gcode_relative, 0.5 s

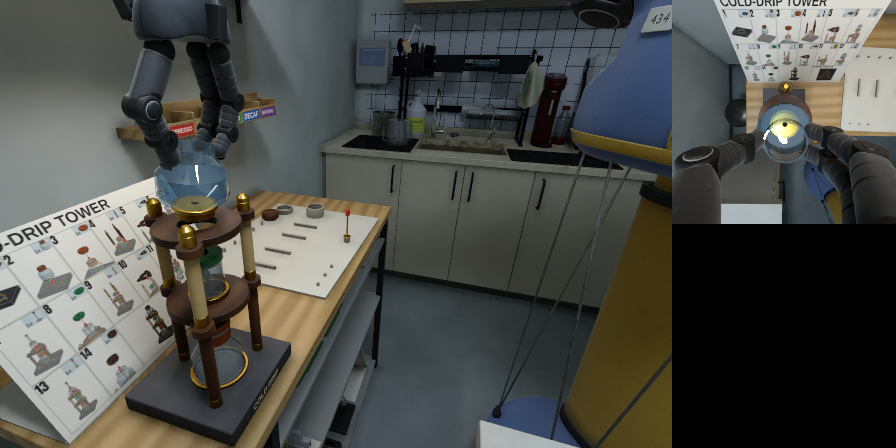R 945 47 400, 11 -7 -99, -57 -82 0, 47, tips 0 -35 176, 15 35 178, -15 34 178. Base. Camera 873 517 492, -21 -89 -40, -97 23 1

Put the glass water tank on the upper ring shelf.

G91 G1 X0.9 Y-1.6 Z-7.3 A0.0 B0.0 C0.0 S32.2
